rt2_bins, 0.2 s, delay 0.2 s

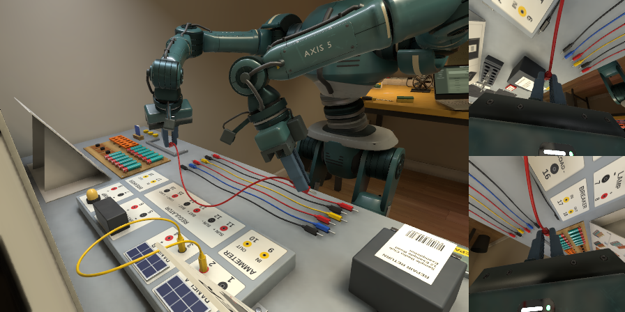R 512 -245 154, -12 -43 -89, 95 -30 1, 12. L 477 165 155, -19 38 -91, -89 -46 0, 12. Base. Camera 849 413 397, -60 -70 -39, -73 68 -7

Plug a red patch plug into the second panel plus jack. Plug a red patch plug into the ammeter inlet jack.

0 138 143 133 148 119 109 255 133 127 133 110 116 148 255 128 128 128
